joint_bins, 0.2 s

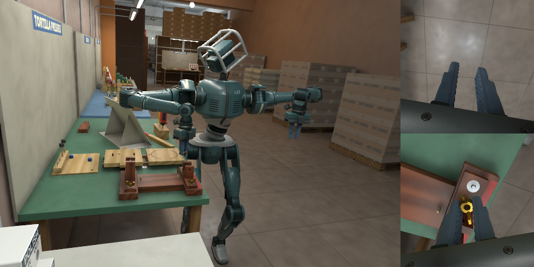R joints 87 69 -93 136 -95 87 -151, 314 -244 935, 1 -1 -100, -62 78 -1, 15. L joints 123 70 -111 121 -75 93 -132, 366 298 1043, -1 -1 -100, 2 100 -1, 23. Torso joints 393. Base. Camera 1473 -431 1387, -93 21 -29, 20 98 8

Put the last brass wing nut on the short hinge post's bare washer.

126 122 118 127 119 121 124 24 128 128 128 128 128 128 128 53 128 128 128 128
